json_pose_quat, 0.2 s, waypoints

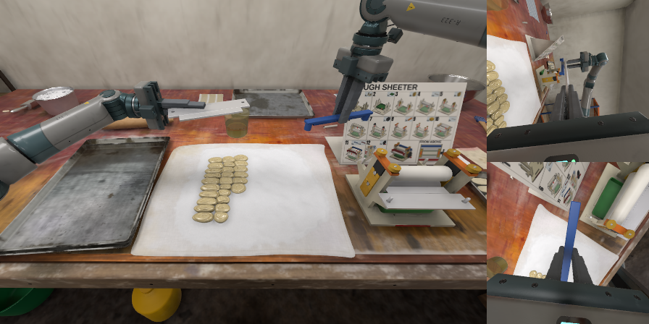R 643 -282 239, 0 0 -100, -96 -29 0, 19. L 649 120 262, -8 -100 1, 0 1 100, 5. Base. Head 0 42. Camera 140 -1 516, 74 0 -67, 0 -100 0
{"right": {"position": [0.643, -0.282, 0.239], "rotation": [0.002, -0.802, 0.597, 0.001], "gripper": 0.019}, "left": {"position": [0.649, 0.120, 0.262], "rotation": [0.709, 0.705, -0.028, -0.027], "gripper": 0.005}, "base": [0.000, 0.000, 0.000], "head": [-0.001, 0.732]}

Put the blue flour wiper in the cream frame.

{"right": {"rotation": [0.001, -0.803, 0.597, 0.004], "gripper": 0.000}, "left": {"position": [0.650, 0.121, 0.263], "rotation": [0.710, 0.703, -0.028, -0.024], "gripper": 0.000}, "base": [0.000, -0.119, -0.096], "head": [-0.003, 0.732]}
